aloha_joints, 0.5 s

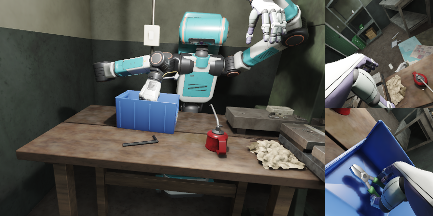R joints 74 72 -51 140 66 -106 69, 420 -282 775, -28 -11 -95, 94 -25 -25, 42, tips 15 25 121, 23 80 123, 5 83 123, -8 29 64, -17 31 56. L joints 137 27 -81 90 86 -97 62, 584 49 1083, 0 0 -100, -100 0 0, 93, tips 15 10 122, 21 -103 119, 4 -105 123, -13 -106 119, -28 -102 98. Torso joints 170. Camera 1205 -301 1036, -95 9 -29, 7 100 5
[2.399, 0.475, -1.410, 1.564, 1.504, -1.698, 1.080, 1.00, 0.015, 0.010, 0.122, 0.021, -0.103, 0.119, 0.004, -0.105, 0.123, -0.013, -0.106, 0.119, -0.028, -0.102, 0.098, 1.292, 1.256, -0.889, 2.448, 1.160, -1.858, 1.209, 0.45, 0.015, 0.025, 0.121, 0.023, 0.080, 0.123, 0.005, 0.083, 0.123, -0.008, 0.029, 0.064, -0.017, 0.031, 0.056, 0.170]

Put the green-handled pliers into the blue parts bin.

[2.399, 0.476, -1.410, 1.565, 1.504, -1.698, 1.080, 1.00, 0.015, 0.010, 0.122, 0.021, -0.103, 0.119, 0.004, -0.105, 0.123, -0.013, -0.106, 0.119, -0.028, -0.102, 0.098, 1.220, 1.281, -0.930, 2.462, 1.039, -1.800, 1.240, 0.29, 0.015, 0.042, 0.116, 0.023, 0.070, 0.122, 0.006, 0.073, 0.122, -0.008, 0.029, 0.063, -0.016, 0.031, 0.057, 0.170]
